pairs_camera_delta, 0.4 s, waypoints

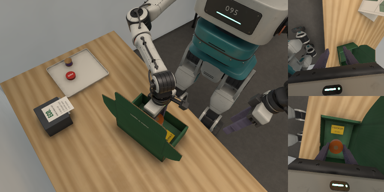R 50 95 929, -4 53 85, -64 64 -43, 54. L 315 104 835, -42 46 78, -61 49 -62, 60. Base. Camera 947, 4 -53 -85

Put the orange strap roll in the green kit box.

R: position x=-4 y=+41 z=+65 rotation rx=+0.0 ry=+0.0 rz=+0.1 grip=-6 | L: position x=+0 y=+0 z=+0 | base forward=+0 left=+0 turn_left=+0.0
